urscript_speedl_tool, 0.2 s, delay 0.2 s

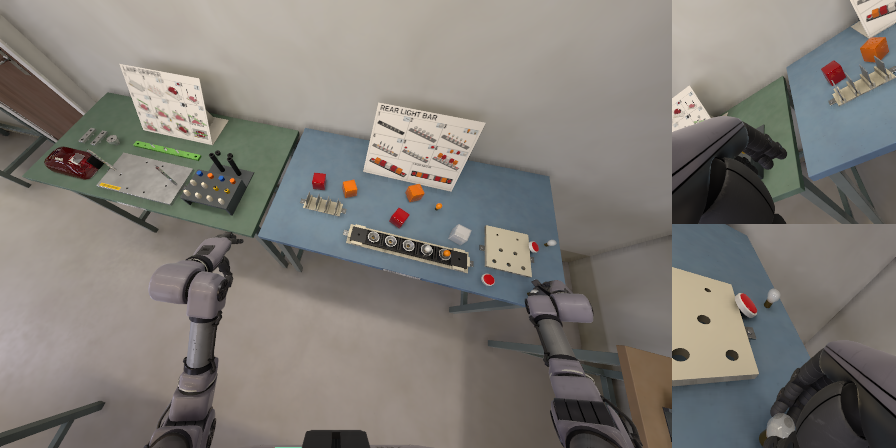R 729 850 106, 0 100 0, 87 0 50, 16, tips 15 31 124, 22 62 125, 5 62 125, -11 40 62, -27 38 56. L -310 660 181, 0 100 0, 0 0 -100, 96, tips 15 12 123, 26 -105 124, 5 -106 125, -16 -106 122, -40 -102 103. Base. Head 0 66. Camera 892, 0 91 41, 100 0 0

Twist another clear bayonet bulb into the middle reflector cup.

speedl(in_tool([0.070, -0.051, -0.166, 0.03, 0.01, -0.46]), a=5) # right
rq_move(252) # right
set_thumb([0.000, 0.000, 0.000]) # right
set_index([0.000, 0.000, 0.000]) # right
set_middle([0.000, 0.000, 0.000]) # right
set_ring([0.000, 0.005, -0.008]) # right
set_little([0.000, 0.005, -0.009]) # right
speedl(in_tool([0.000, 0.000, 0.000, 0.00, 0.00, 0.00]), a=5) # left
rq_move(0) # left
set_thumb([0.000, 0.000, 0.000]) # left
set_index([0.000, 0.000, 0.000]) # left
set_middle([0.000, 0.000, 0.000]) # left
set_ring([0.000, 0.000, 0.000]) # left
set_little([0.000, 0.000, 0.000]) # left
set_base([0.000, 0.000, 0.00])
set_head([0.00, 0.00])
